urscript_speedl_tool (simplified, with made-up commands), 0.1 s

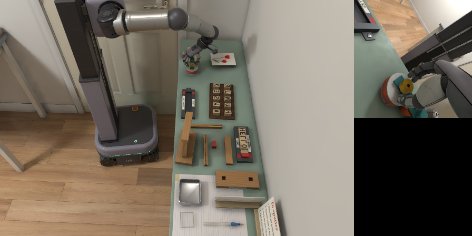R 80 1023 1175, -1 100 0, -98 -1 -20, 37, tips 12 14 105, 20 64 105, 6 64 105, -8 34 55. Base. Camera 1075, 0 79 62, 100 0 0

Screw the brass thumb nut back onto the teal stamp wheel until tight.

speedl(in_tool([0.003, -0.005, 0.001, 0.00, -0.01, 0.04]), a=5)
rq_move(169)
set_thumb([0.000, 0.000, 0.000])
set_index([0.000, 0.000, 0.000])
set_middle([0.000, 0.000, 0.000])
set_ring([0.000, 0.000, 0.000])
set_base([0.000, 0.000, 0.00])
